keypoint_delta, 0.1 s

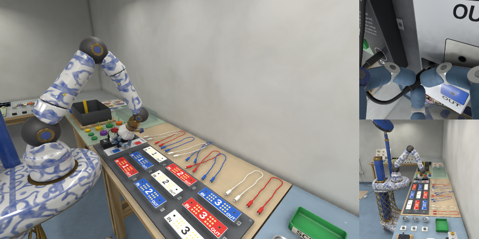R -333 483 835, -60 76 23, 8 34 -94, 10, tips 0 -13 132, 11 4 129, -13 6 132. Base. Camera 538, 1 37 93, 100 -1 0

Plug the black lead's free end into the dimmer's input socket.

R500501501504508488503501506t500505497i503503503m507495495 B500500500
